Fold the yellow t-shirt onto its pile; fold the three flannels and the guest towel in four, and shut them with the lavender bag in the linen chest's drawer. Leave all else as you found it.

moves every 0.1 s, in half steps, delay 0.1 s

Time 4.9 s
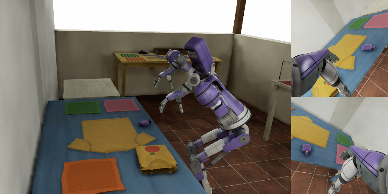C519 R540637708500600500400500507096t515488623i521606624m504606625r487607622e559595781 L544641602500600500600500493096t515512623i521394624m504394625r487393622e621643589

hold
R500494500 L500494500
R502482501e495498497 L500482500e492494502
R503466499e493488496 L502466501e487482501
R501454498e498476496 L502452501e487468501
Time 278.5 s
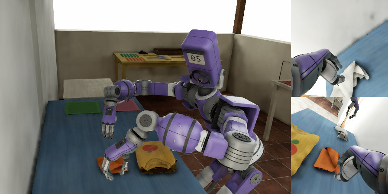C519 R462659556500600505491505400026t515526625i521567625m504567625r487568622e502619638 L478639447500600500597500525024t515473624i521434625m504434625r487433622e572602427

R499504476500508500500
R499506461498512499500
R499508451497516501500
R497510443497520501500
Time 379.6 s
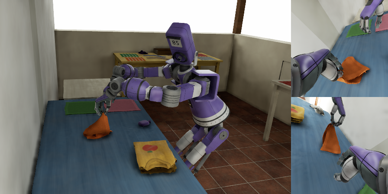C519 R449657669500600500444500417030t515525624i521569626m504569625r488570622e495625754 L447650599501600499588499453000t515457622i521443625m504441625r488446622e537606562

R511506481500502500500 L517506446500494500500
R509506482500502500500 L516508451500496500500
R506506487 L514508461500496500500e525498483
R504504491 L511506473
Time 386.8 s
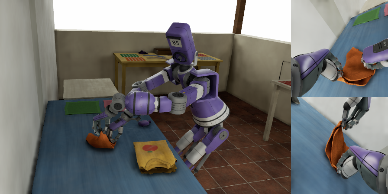C519 R463688592492600496410492458000t517548618i521557623m504560623r488560622e497635680 L449661566500600500591500458000t515457622i521443625m504441625r488446622e543613558

Rt499492503i500500501r500497500
R500510500t499493503i500501501m500500501
Rt499493502i500503501m500501501r500501500
R502510501t499491503i500505502m500502502r500503500
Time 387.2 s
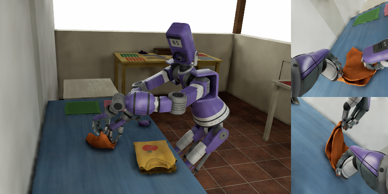C519 R463688592492600496410491458001t516541621i521556623m504559623r488558622e497635679 L449661566500600500591500458000t515457622i521443625m504441625r488446622e543613558

Rt499490503i500506502m500503502r500505500
Rt499492503i500504502m500501502r500503500
R499510502t500500501i500501501m500501501r500497500
Rt501508498i500497499m500499500
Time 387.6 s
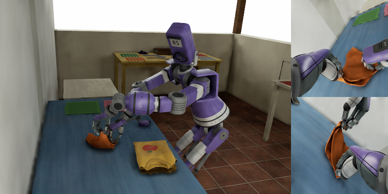C519 R463687592492600496410491458005t516538623i520558624m504560624r488561622e497635679 L449661566500600500591500458000t515457622i521443625m504441625r488446622e543613558

R499510502t501510497i500495498m500498499r500495500
Rt501509497
R502508501t501510496i500494498m500497499
Rt501511495i500492497m500496499
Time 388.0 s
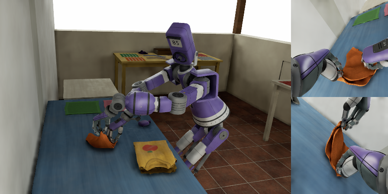C519 R463688592492600496410491458000t516546620i521555623m504558623r488556622e497635679 L449661566500600500591500458000t515457622i521443625m504441625r488446622e543613558

R502508501t502514493i500490496m500495499r500499500
Rt502514493i499489496
R502510501r500499500
Rt503513494i499488496m500496499r500499500
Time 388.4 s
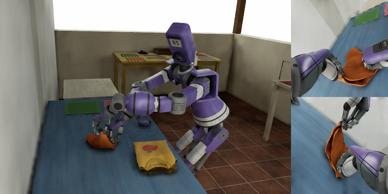C519 R463688592492600496410491458000t514549619i520555624m504555623r488555622e497635679 L449661566500600500591500458000t515457622i521443625m504441625r488446622e543613558

Rr500499500
Rt503514494r500499500
Ri499487495m501496499r500498500
hold
Rt504515493
Ri500486495m500496499
R499510502r500499500
Ri499486494m500495498
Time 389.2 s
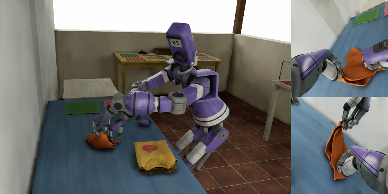C519 R463687592492600496410491458000t515549620i521555625m504554623r488553622e497635680 L449661566500600500591500458000t515457622i521443625m504441625r488446622e543613558

R502510501t503516492i498486494r500499500
hold
Rt504516492
Rt504515492
R501502503t503509496i499490496m500497499r500501500
R501494503501498498500t502496501i500498499m500502501r500505500
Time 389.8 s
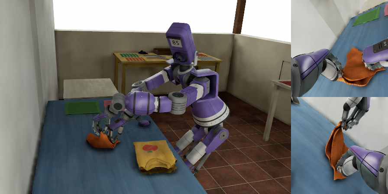C519 R463687592492600496410491458000t514550620i521555625m504553623r488552622e497635680 L449661566500600500591500458000t515457622i521443625m504441625r488446622e543613558

R499488502501494498500t501487504i500503501m500505502r500507500
R500482500500492500500t500487504i500503501
R500482500500490500500t500488502i500506500m500506501r500505500
R500486500500488500500t500494501i500503500m500502500
